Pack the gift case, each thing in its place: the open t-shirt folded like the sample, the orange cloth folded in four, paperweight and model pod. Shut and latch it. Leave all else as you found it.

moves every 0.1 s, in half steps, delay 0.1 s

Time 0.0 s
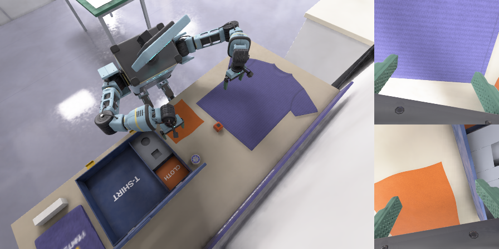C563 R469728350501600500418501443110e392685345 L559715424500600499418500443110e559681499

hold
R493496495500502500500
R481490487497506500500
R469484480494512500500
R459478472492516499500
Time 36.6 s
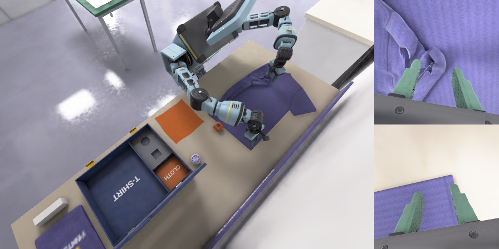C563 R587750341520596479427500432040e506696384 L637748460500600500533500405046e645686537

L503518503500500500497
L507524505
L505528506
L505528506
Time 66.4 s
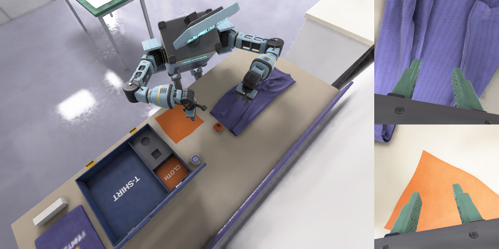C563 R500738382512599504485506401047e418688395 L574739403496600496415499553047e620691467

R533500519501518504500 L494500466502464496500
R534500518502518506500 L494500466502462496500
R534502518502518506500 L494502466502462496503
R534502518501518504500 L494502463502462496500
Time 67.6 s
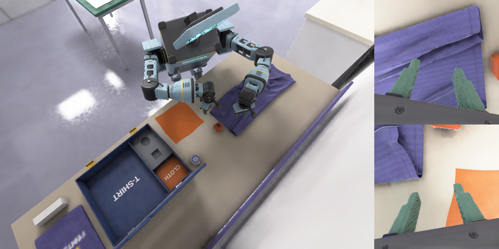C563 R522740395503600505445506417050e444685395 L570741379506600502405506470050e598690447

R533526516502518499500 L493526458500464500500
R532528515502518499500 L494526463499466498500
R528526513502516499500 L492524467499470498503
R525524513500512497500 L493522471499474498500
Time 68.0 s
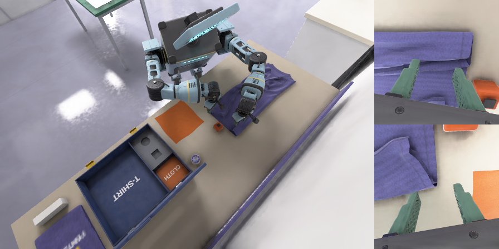C563 R529745398504600505434506425050e450688395 L568746370505600504417506445050e589694441

R521522511499510498500 L496520474500478497500
R516518510500508500500e517500504 L497516479502482499500
R514512507500508500500 L498512486500486500500
R508506503 L499506493
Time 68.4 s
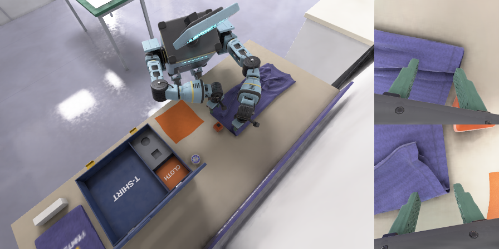C563 R533750400505600505429507430050e454689396 L567750365505600506427507432053e582696437

hold
hold
R497510500 L499508496
R498520501 L498520491
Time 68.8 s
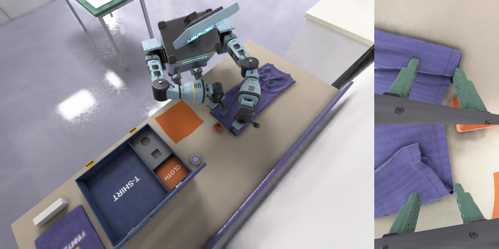C563 R534751401505600505428507431050e454689396 L567751364505600505428507431053e581697437

R498526501 L496528490
R497528500 L498528489
R496530501 L498530489
R497530503 L496530490
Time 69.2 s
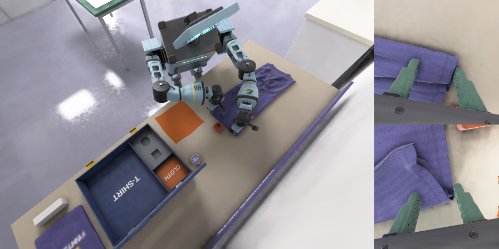C563 R533758401505600505428507431050e454693396 L567758362505600505428507431053e577701435

R498528501 L496528490
R498522501 L498522491
R498512501 L499514496
hold
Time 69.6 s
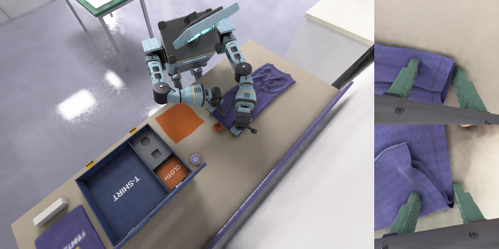C563 R533761401505600504428507431050e454695395 L566761361505600505428507431053e573704434

hold
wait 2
R499506498505500496500 L500510494505500496500
R500506497509500492493 L500510494506500492494
R500508500 L502510499
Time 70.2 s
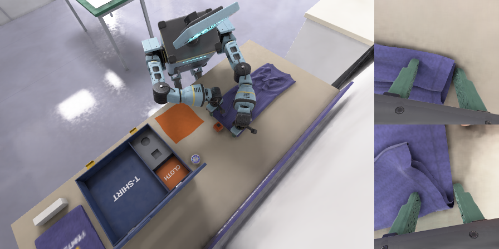C563 R533761401507600506428509431050e452696395 L566761361507600507428510432052e567704433

R504508502504500499490 L503512500502498499490
L508512503
R504506505501500502495 L510510505502500499492
R504506505 L511510506502500499500
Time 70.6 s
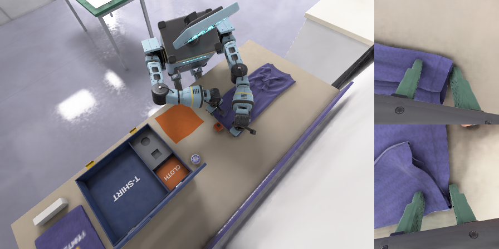C563 R533761401509599508428512431033e452697395 L566761360508599507428510431035e568704433

R504506505498500501494 L511508506500498500493
R505506503 L512508508498498501500
R505504503498500504494 L508508506498500501494
R504502505 L505508506500500503500
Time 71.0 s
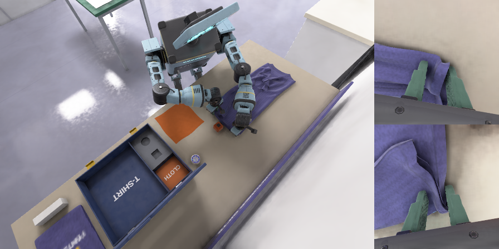C563 R534761402507600506428510431021e454696395 L568761362507600506428509431021e574703435

R503502503498500504494e514492504 L504508505498500504494
R504504502495498504500e515488505 L505508503497500505500e531496510
R505504503495500504492 L504508505497500505492
R505502506498500504492 L508508506497500503492
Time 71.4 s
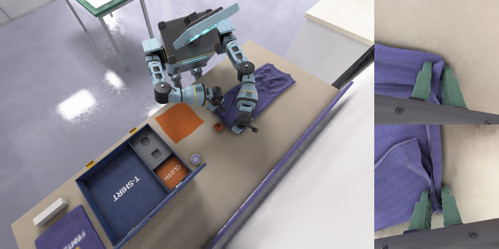C563 R535761403505600504428506431009e456694396 L569761362504600504428506431010e579702436

R505502506 L508508506
R505502503
hold
hold
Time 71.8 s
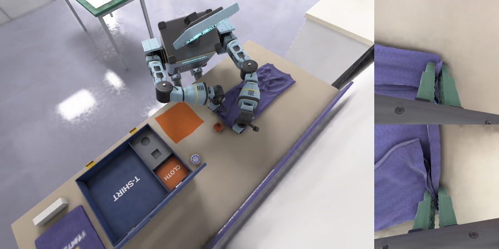C563 R536761404504600504428505431007e458694396 L569761363504600503428505431007e582702437

hold
hold
Re499510498
Re497524497
Re493536495
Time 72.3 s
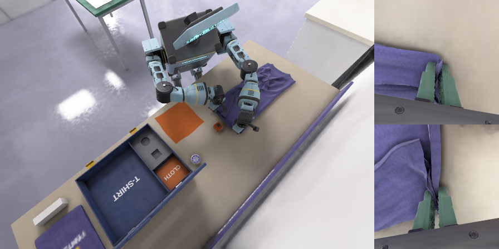C563 R536761404504600504428505431007e458696396 L569761363504600503428505431007e582702437

R503498503 L505504503
R507490508 L511496509
R513478512499500498500 L518484514
R520470517 L523470520
